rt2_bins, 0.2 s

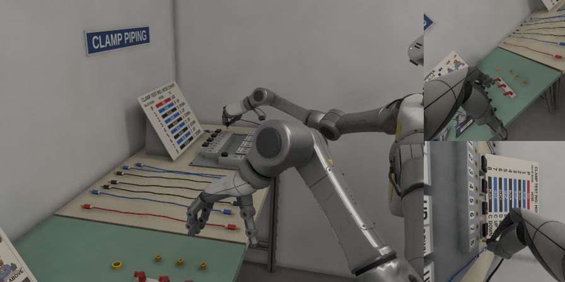R 874 -514 950, 52 -51 -69, 73 68 5, 0, tips 17 40 134, 17 62 135, 7 48 68, -11 46 60. L 403 528 1052, 0 0 -100, -100 0 0, 104, tips 9 10 133, 25 -112 135, 7 -113 135, -11 -113 131. Base. Camera 120 1146 1469, 43 -85 -32, -89 -45 -1

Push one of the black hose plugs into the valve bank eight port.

0 127 128 128 128 128 128 255 128 128 128 128 128 128 128 128 128 128 128 128 128 128 128 128 128 128 0 128 128 128 128 128 128 128 128 128 128 128 128 128 128 128
